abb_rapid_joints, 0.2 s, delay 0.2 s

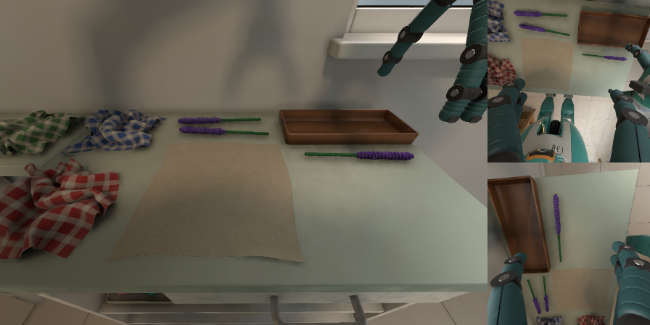R joints 83 68 -72 107 93 -85 -123, 445 -234 965, 1 0 -100, -100 1 -1, 126, tips 0 -74 146, 12 74 147, -12 74 147. L joints 113 25 -70 74 -75 98 -14, 437 -66 1115, 0 0 -100, 2 -100 0, 126, tips 0 74 146, 12 -73 147, -12 -73 147. Torso joints 486. Base. Head 0 42. Camera 192 0 1049, 74 0 -67, 0 -100 0
T_ROB_R: MoveAbsJ [83.5,68.2,-71.7,106.8,92.9,-85.2,-122.6], vmax, fine, tool0;
T_ROB_R: g_MoveTo 126.1;
T_ROB_R: Set_thumb [0.0,-74.4,145.7];
T_ROB_R: Set_index [11.5,73.6,146.7];
T_ROB_R: Set_middle [-11.5,73.6,146.7];
T_ROB_L: MoveAbsJ [112.6,25.0,-70.4,74.5,-75.0,98.2,-13.5], vmax, fine, tool0;
T_ROB_L: g_MoveTo 126.1;
T_ROB_L: Set_thumb [0.0,74.1,145.6];
T_ROB_L: Set_index [11.5,-73.4,146.7];
T_ROB_L: Set_middle [-11.5,-73.4,146.7];
Set_torso [485.7];
Set_base [0.0,0.0,0.0];
Set_head [-0.1,42.0];

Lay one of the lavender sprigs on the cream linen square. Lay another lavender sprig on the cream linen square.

T_ROB_R: MoveAbsJ [82.9,67.3,-72.1,105.8,92.1,-84.7,-122.9], vmax, fine, tool0;
T_ROB_R: g_MoveTo 121.0;
T_ROB_R: Set_thumb [0.0,-69.5,146.0];
T_ROB_R: Set_index [11.5,67.9,146.6];
T_ROB_R: Set_middle [-11.5,67.9,146.6];
T_ROB_L: MoveAbsJ [110.5,26.1,-72.1,75.5,-76.6,95.5,-6.7], vmax, fine, tool0;
T_ROB_L: g_MoveTo 119.4;
T_ROB_L: Set_thumb [0.0,69.1,146.0];
T_ROB_L: Set_index [11.5,-67.0,146.4];
T_ROB_L: Set_middle [-11.5,-67.1,146.4];
